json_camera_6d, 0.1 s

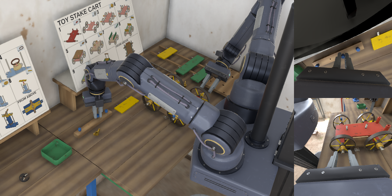R 270 -44 1783, -56 81 -18, -77 -44 46, 33. L -209 69 1662, -6 77 64, 93 -19 31, 11. Base. Camera 1967, 6 -77 -64
{"right": {"position": [0.270, -0.044, 1.783], "rotation": [-0.291, -0.397, -0.870, -0.773, -0.438, 0.459], "gripper": 0.033}, "left": {"position": [-0.209, 0.069, 1.662], "rotation": [-0.353, -0.611, 0.708, 0.934, -0.185, 0.306], "gripper": 0.011}, "base": [0.000, 0.000, 0.000]}

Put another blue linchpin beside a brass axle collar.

{"right": {"position": [0.270, -0.044, 1.783], "rotation": [-0.291, -0.396, -0.871, -0.774, -0.438, 0.457], "gripper": 0.033}, "left": {"position": [-0.198, 0.051, 1.650], "rotation": [-0.308, -0.625, 0.718, 0.950, -0.156, 0.271], "gripper": 0.000}, "base": [0.000, 0.000, 0.000]}
